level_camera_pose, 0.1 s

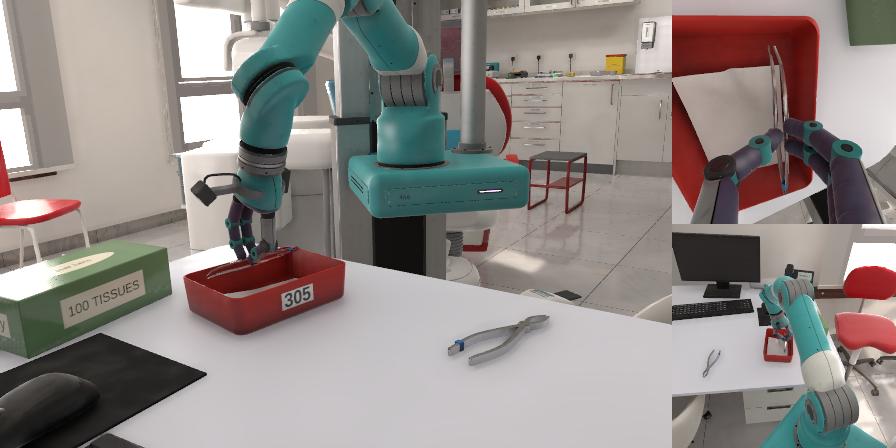R -124 226 748, -21 95 23, -64 -31 70, 0, tips 0 -7 121, 10 6 121, -10 6 121. Camera 293, -1 25 97, 100 4 0
R469556437479595523436469570000t500500500i500500500m500500500

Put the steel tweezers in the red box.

R469563437479595522436469570000t500517490i500489495m500488494
